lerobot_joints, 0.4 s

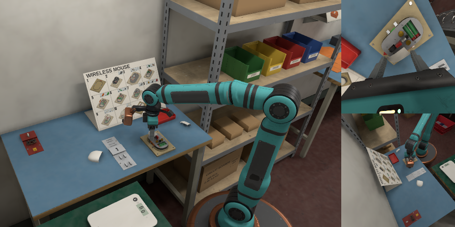R joints -3 -7 118 0 69 -32, 564 26 860, 0 0 -100, -58 81 0, 66. Camera -23 1036 1829, 36 -73 -58, -87 -49 8
{"j1.pos": -3.0, "j2.pos": -7.0, "j3.pos": 117.6, "j4.pos": 0.0, "j5.pos": 69.2, "j6.pos": -32.4, "grip.pos": 60}

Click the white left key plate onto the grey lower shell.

{"j1.pos": -2.9, "j2.pos": -6.6, "j3.pos": 118.8, "j4.pos": 0.0, "j5.pos": 67.5, "j6.pos": -32.5, "grip.pos": 58}
